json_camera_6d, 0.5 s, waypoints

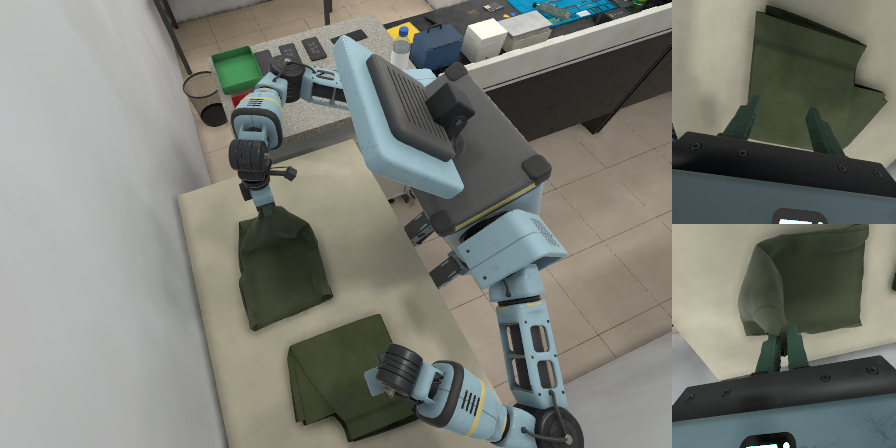R -189 -40 944, 2 54 84, 36 78 -51, 10. L 121 364 817, 3 47 88, -93 33 -15, 60. Base. Camera 1041, -3 -48 -88
{"right": {"position": [-0.189, -0.040, 0.944], "rotation": [0.932, -0.316, 0.178, 0.362, 0.783, -0.506], "gripper": 0.010}, "left": {"position": [0.121, 0.364, 0.817], "rotation": [0.356, 0.819, -0.449, -0.934, 0.326, -0.147], "gripper": 0.060}, "base": [0.000, 0.000, 0.000]}

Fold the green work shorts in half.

{"right": {"position": [-0.166, 0.013, 0.918], "rotation": [0.931, -0.317, 0.179, 0.363, 0.782, -0.506], "gripper": 0.005}, "left": {"position": [0.121, 0.364, 0.817], "rotation": [0.356, 0.819, -0.450, -0.934, 0.324, -0.149], "gripper": 0.060}, "base": [0.000, 0.000, 0.000]}
